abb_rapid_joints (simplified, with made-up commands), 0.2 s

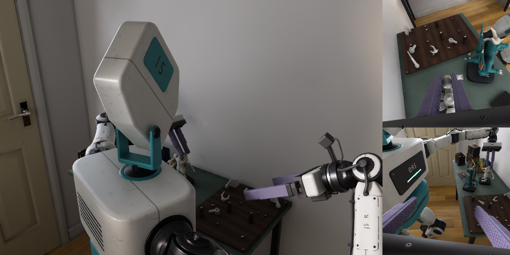R joints 67 58 -30 103 -37 96 -34, 335 -161 1072, -28 83 -48, 96 22 -18, 128. L joints 98 68 -94 54 -47 100 -95, 480 444 894, 5 -67 -74, -100 -7 -1, 21. Torso joints 225. Camera -231 -671 1533, 52 77 -37, 83 -56 -1
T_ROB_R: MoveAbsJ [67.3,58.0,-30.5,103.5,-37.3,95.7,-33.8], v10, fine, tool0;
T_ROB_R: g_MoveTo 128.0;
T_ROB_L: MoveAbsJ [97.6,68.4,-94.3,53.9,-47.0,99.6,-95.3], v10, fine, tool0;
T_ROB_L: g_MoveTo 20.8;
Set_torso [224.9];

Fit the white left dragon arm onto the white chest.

T_ROB_R: MoveAbsJ [67.2,58.0,-30.5,103.5,-37.3,95.7,-33.9], v10, fine, tool0;
T_ROB_L: MoveAbsJ [95.6,68.5,-93.5,54.1,-47.5,98.5,-96.2], v60, fine, tool0;
T_ROB_L: g_MoveTo 0.0;
Set_torso [225.8];
